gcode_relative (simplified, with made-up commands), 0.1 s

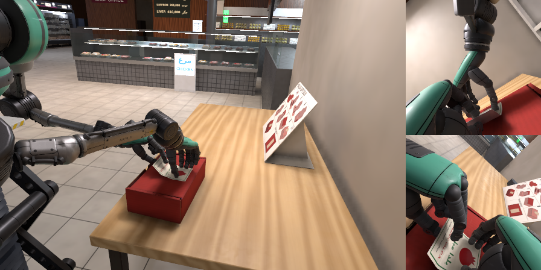R 494 177 96, 6 7 -100, 24 97 8, 35, tips 15 22 124, 21 72 125, 4 72 125, -13 72 121, -27 75 109. L 437 189 108, 69 -13 -71, -71 5 -70, 1, tips 16 -35 123, 16 -57 125, 6 -45 63, -10 -43 56, -22 -42 50. Base. Camera 603 -472 487, -6 92 -39, 100 8 4

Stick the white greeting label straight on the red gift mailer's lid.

T1 G91 G1 X0.0 Y0.0 Z0.0 A0.0 B0.0 C0.0 S34.8
T2 G91 G1 X-1.7 Y0.2 Z-0.1 A0.8 B4.0 C-0.1 S0.3
T2 M100 (thumb) 0.6 -1.2 0.0
